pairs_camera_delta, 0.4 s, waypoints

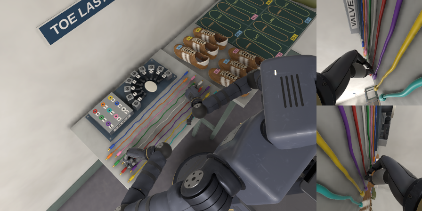R 219 -72 1197, 54 -25 80, -74 -58 32, 0, tips 15 39 125, 16 54 126, 6 44 71, -10 40 62, -21 39 56. L -146 293 1027, -51 81 30, 74 59 -32, 0, tips 15 -41 126, 16 -56 127, 6 -44 69, -10 -40 61, -21 -39 55. Base. Camera 1056, -3 -45 -89

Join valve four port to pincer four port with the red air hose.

R: position x=-4 y=-14 z=-34 rotation rx=-12.0 ry=-0.6 rz=+1.4 thumb thumb_x=+2 thumb_y=+19 thumb_z=-8 index index_x=+4 index_y=-19 index_z=-8 middle middle_x=+0 middle_y=+0 middle_z=-5 ring ring_x=+0 ring_y=+1 ring_z=-4 little little_x=+0 little_y=+1 little_z=-3 | L: position x=+0 y=-19 z=-31 rotation rx=+2.3 ry=+10.5 rz=-6.2 thumb thumb_x=+3 thumb_y=-23 thumb_z=-9 index index_x=+5 index_y=+26 index_z=-11 middle middle_x=+0 middle_y=+0 middle_z=-5 ring ring_x=+0 ring_y=-1 ring_z=-3 little little_x=+0 little_y=-1 little_z=-2 | base forward=+0 left=+0 turn_left=+0.0
